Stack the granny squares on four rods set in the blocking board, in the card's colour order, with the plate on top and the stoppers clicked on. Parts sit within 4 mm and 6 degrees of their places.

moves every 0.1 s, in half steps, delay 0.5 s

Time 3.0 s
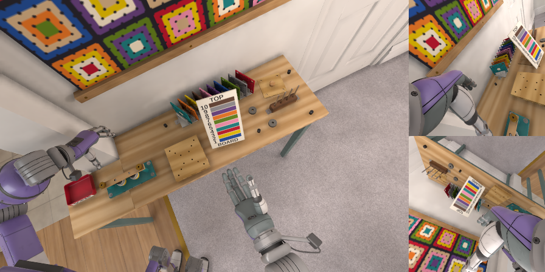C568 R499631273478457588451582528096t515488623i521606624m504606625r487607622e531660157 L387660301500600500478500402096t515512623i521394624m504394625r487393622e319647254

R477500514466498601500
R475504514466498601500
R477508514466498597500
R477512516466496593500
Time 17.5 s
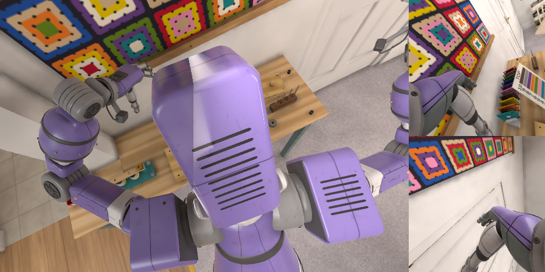C568 R610608392525537589487410541096t515488623i521606624m504606625r487607622e615665288 L433629336496598517460514410096t515512623i521394624m504394625r487393622e380634272

hold
hold
E494510
E478535
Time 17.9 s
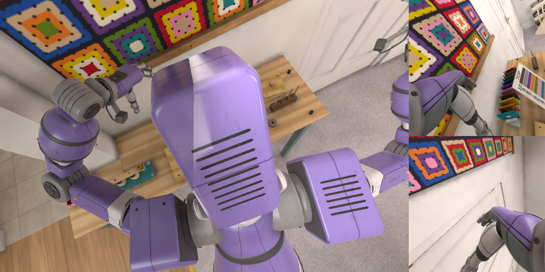C568 R610607391525537589487410541096t515488623i521606624m504606625r487607622e615665288 L433629335497598517460514410096t515512623i521394624m504394625r487393622e380634272

E458567
E441593
E437600
E446585
E466555
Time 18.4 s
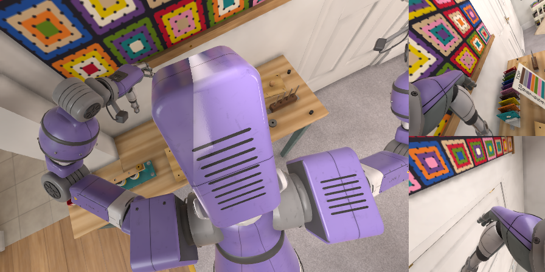C568 R610607391525537589487410541096t515488623i521606624m504606625r487607622e615665288 L433629335497598517460514410096t515512623i521394624m504394625r487393622e380634272

hold
hold
hold
hold
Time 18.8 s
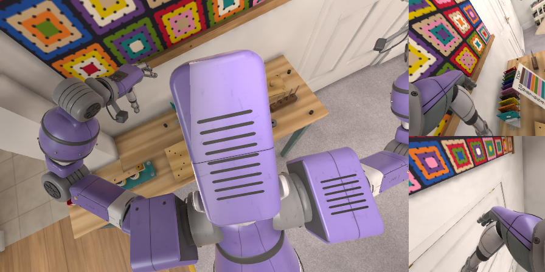C568 R610607391525537589487410541096t515488623i521606624m504606625r487607622e615665288 L433629335497598517460514410096t515512623i521394624m504394625r487393622e380634272

hold
hold
hold
Ri499500500m500491500r500498500
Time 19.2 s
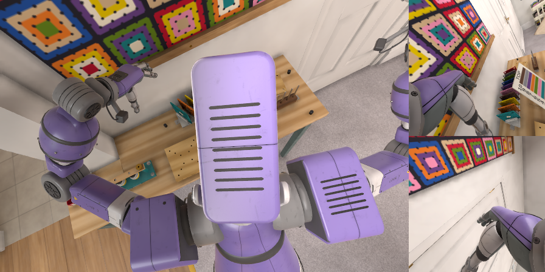C568 R610607391525537589487410541096t515488623i521606624m504606625r487607622e615665288 L433629335497598517460514410096t515512623i521394624m504394625r487393622e380634272

Ri497500500m500470494r500475500
Ri495500500m501447474r501445484
Ri495500500m502450454r502441459
Rm502471457r502463446
Rr501489464
Rr501499484
Rr501500496
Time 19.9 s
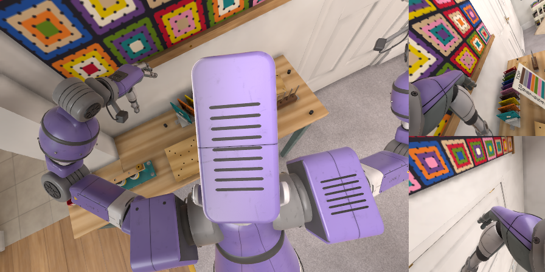C568 R610607391525537589487410541086t515488623i518605624m504573617r488578620e615665288 L433629335497598517460514410096t515512623i521394624m504394625r487393622e380634272

hold
hold
hold
hold
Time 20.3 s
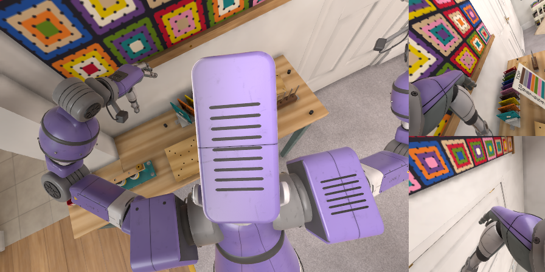C568 R610607391525537589487410541072t515488623i515605624m506544575r490541568e615665288 L433629335497598517460514410096t515512623i521394624m504394625r487393622e380634272

hold
R492510496496496498500t500505502i500489502
R482520492492492498500t500511502i500483500
R478526492490490496500t500511501i500484496
R480526492490490496500t500511499i500488489
R480526492490490496500t500509495i501489484
R480524492490490498500t500510490i501490488
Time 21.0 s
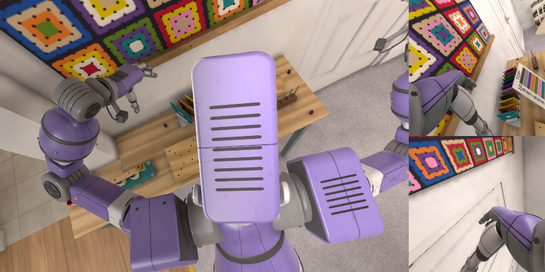C568 R609608391524538589486410542070t515489623i515603624m506544574r490541567e615665287 L433629335497598517460514410096t515512623i521394624m504394625r487393622e380634272

R478524492490488498500t500512484i501490494
R478524492490488498500t500510486i501490498
R480526492490490496500t501511492i502489500
R480526492490490496500t501510497i501495500
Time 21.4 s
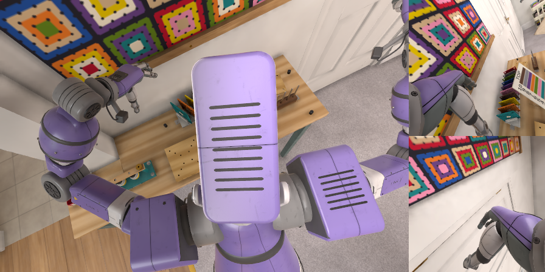C568 R604615389519544588480414547041t516506622i516579611m506544574r490541567e616665284 L433629335497598517460514410096t515512623i521394624m504394625r487393622e380634272

R478528490490488496500t502511499i501495500
R476530490488488496500t501509500
R472534490486486496500
R466540488484484496500t499498499i500497499r500500499
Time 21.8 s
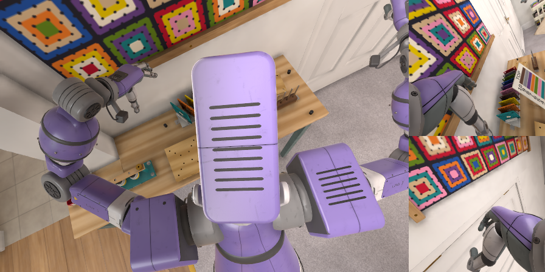C568 R599620387513550586474418552021t516519607i518566608m506544574r490541567e617665281 L433629335497598517460514410096t515512623i521394624m504394625r487393622e380634272

R458552483482480494500t500505496i501489495m500500497r500500497
R452560481478476492500t500501500i499500500m500499500r500499500
R448564479474472492500t501502501m500500501
R444566479474472492500t500500502r500500501
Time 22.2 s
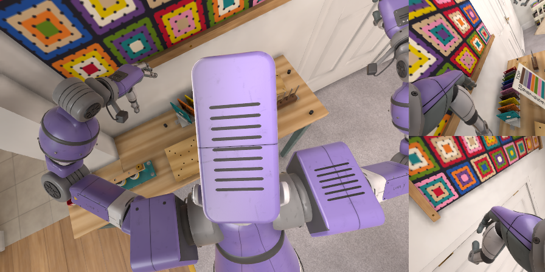C568 R595626385507556582468423555009t517529607i518563608m506544574r490541567e618665278 L433629335497598517460514410096t515512623i521394624m504394625r487393622e380634272

R444566479474472492500i500502501
R442566479474472490500
R444566481474474490500
R444568481474474492500
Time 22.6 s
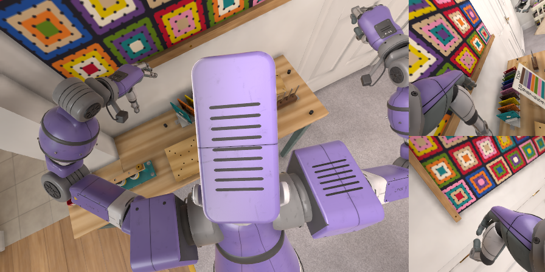C568 R584639381498568573454434560006t517531606i518561607m506543574r490540566e618664275 L433629335497598517460514410096t515512623i521394624m504394625r487393622e380634272

R446566481474474492500
R444566479474472492500
R444564481474472492500
R444564483474472492500
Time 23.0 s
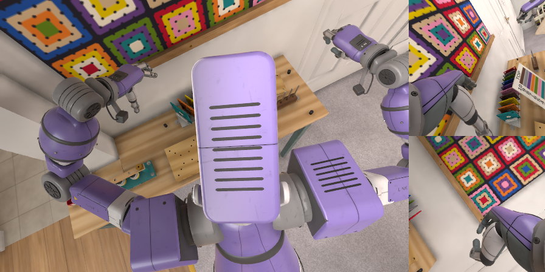C568 R572653376490581558438449560007t517532607i518563608m506544575r490540566e620661275 L433629335496598517460514410096t515512623i521394624m504394625r487393622e380634272

R446556485476474492500
R454546485478478490500e499344548
R460540487476480490500e477334562
R456542489474480488500
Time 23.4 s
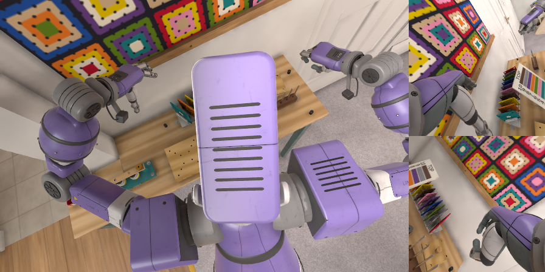C568 R558670370486592537422467553007t517532607i518563608m506544575r490540566e622653279 L433629335496598517460514410096t515512623i521394624m504394625r487393622e380634272

R452548491476478490500
R458552493478480492500
R472552494486486494500
R486548496
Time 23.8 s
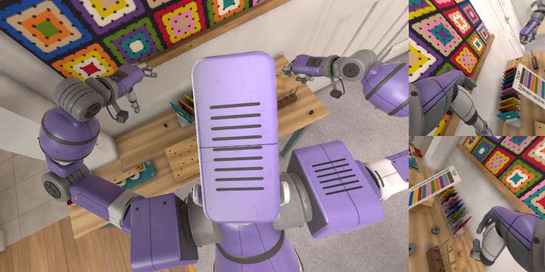C568 R550679367488597520413480545007t517532607i518563608m506544575r490540566e621624290 L433629335496598517460514410096t515512623i521394624m504394625r487393622e380634272

R498530498
hold
hold
hold
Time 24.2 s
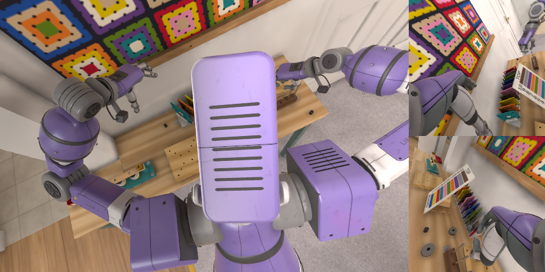C568 R542690365494600504406493534007t517532607i518563608m506544575r490540566e611614305 L433629336496598517460514410096t515512623i521394624m504394625r487393622e380634272

R500500500498500500500
hold
hold
R508496490
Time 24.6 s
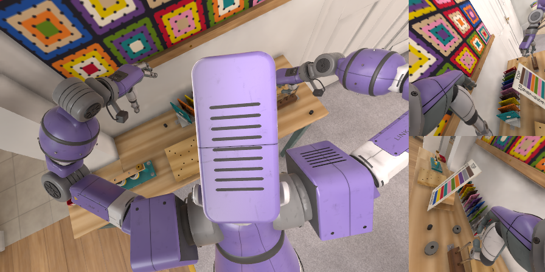C568 R542694365494600504406493534007t517532607i518563608m506544575r490540566e611616306 L433629335496598517460514410096t515512623i521394624m504394625r487393622e380634272

R518490476
R524488468
R526486466
R526488466
R526488466e531534446
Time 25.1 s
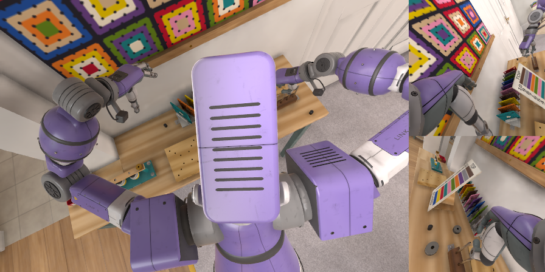C568 R542694364494600503406493534007t517532607i518563608m506544575r490540566e611616305 L433629335497598517460514410096t515512623i521394624m504394625r487393622e380634272

R524488468
R520490472
R512496484
hold
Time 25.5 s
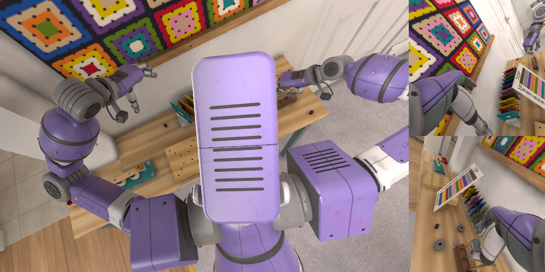C568 R548691357494600503406493534007t517532607i518563608m506544575r490540566e618620295 L433629335497598517460514410096t515512623i521394624m504394625r487393622e380634272

hold
hold
hold
hold
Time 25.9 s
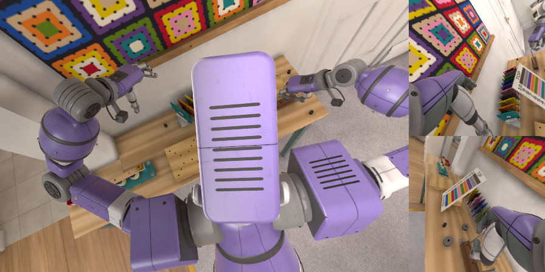C568 R552689352493600503406492534007t517532607i518563608m506544575r490540566e622635286 L433629335497598517460514410096t515512623i521394624m504394625r487393622e380635272

Re498520496
Re498544496
R500498500e496566494
R500498500e490572498
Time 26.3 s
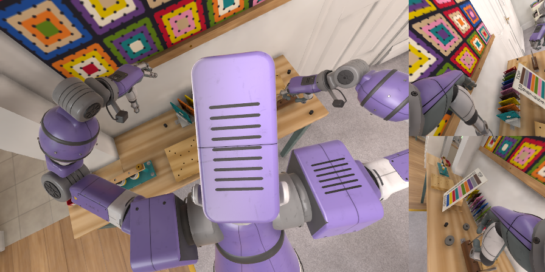C568 R552689351494600503406493534007t517532607i518563608m506544575r490540566e622635286 L433629335497598517460514410096t515512623i521394624m504394625r487393622e380634272

Re486582496
Re478582502
Re472582504
Re474566504
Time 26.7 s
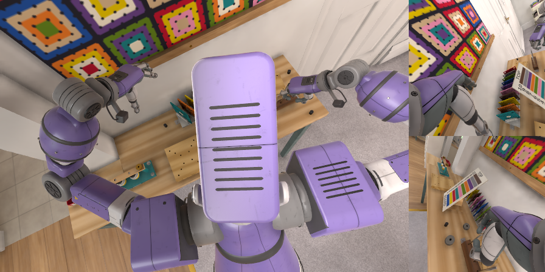C568 R552688352494600503406493534007t517532607i518563608m506544575r490540566e622643285 L433629335497598517460514410096t515512623i521394624m504394625r487393622e380634272

hold
hold
hold
R490500512
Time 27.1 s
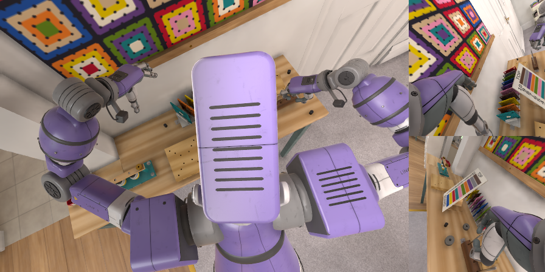C568 R552689351494600503406493534007t517532607i518563608m506544575r490540566e618660285 L433629335497598517460514410096t515512623i521394624m504394625r487393622e380634272

R480500528
R467498544
R459500553
R461506549
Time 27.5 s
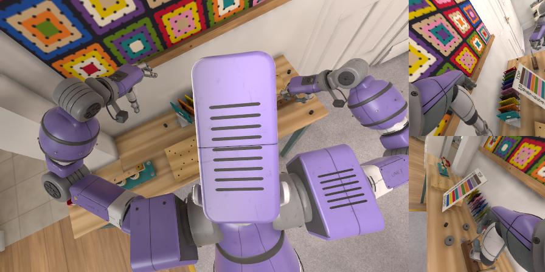C568 R552689351494600503406493534007t517532607i518563608m506544575r490540566e616664285 L433629335497598517460514410096t515512623i521394624m504394625r487393622e380634272

R469512538
R484522520
R496526506
R500520500
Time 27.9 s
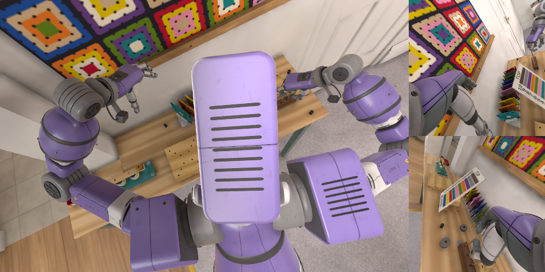C568 R547689358494600503406493534007t517532607i518563608m506544575r490540566e611666295 L433629335496598517460514410096t515512623i521394624m504394625r487393622e380634272

hold
hold
hold
hold
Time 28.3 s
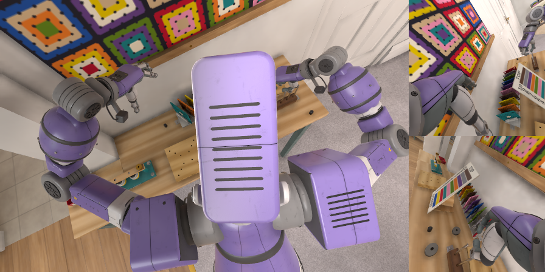C568 R542692365494600503406493534007t517532607i518563608m506544575r490540566e606670300 L433629336496598517460514410096t515512623i521394624m504394625r487393622e380634272

R502516498
R502532496
R502542496
R500542498
R500540500
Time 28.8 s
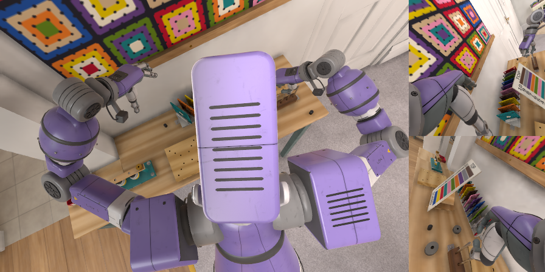C568 R542694365494600503406493534007t517532607i518563608m506544575r490540566e606670300 L433629335497598517460514410096t515512623i521394624m504394625r487393622e380634272

R500536500
R500522500
hold
hold
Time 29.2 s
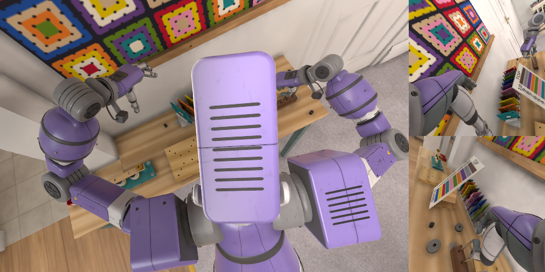C568 R542700364494600503406493534007t517532607i518563608m506544575r490540566e606672297 L433629335497598517460514410096t515512623i521394624m504394625r487393622e380634272

hold
Rt500505500i500495500
hold
Ri500495500
